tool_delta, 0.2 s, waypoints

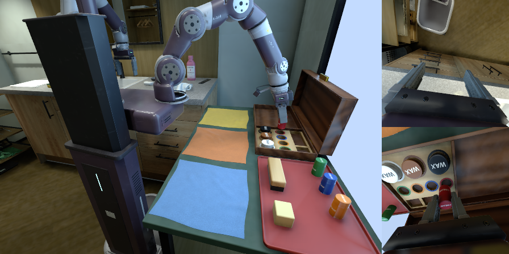R 386 338 720, 25 96 -8, 27 1 96, 30. L -368 176 1052, -1 100 -1, -96 -1 27, 94. Base. Camera 431, -2 45 89, 100 4 0

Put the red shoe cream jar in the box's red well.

R506508520499500500495 L500500500500500498500 B500500500
